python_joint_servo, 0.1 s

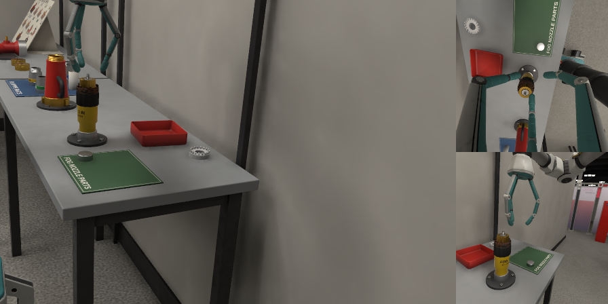R joints 66 35 -78 118 -108 97 100, 359 -44 972, 0 0 -100, -94 34 0, 59, tips 0 -36 200, 31 18 200, -31 18 200. Torso joints 469. Base. Camera 131 -1207 1189, 46 83 -33, 89 -45 10
arm.servo_j([1.157, 0.605, -1.359, 2.057, -1.893, 1.699, 1.738])
arm.gripper.move(0.059)
arm.move_thumb(0.000, -0.036, 0.200)
arm.move_index(0.031, 0.018, 0.200)
arm.move_middle(-0.031, 0.018, 0.200)
torso.move(0.469)
base.move(0.000, 0.000, 0.000)

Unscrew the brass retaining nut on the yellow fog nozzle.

arm.servo_j([1.105, 0.473, -1.319, 1.965, -1.952, 1.748, 2.271])
arm.move_thumb(0.000, -0.035, 0.200)
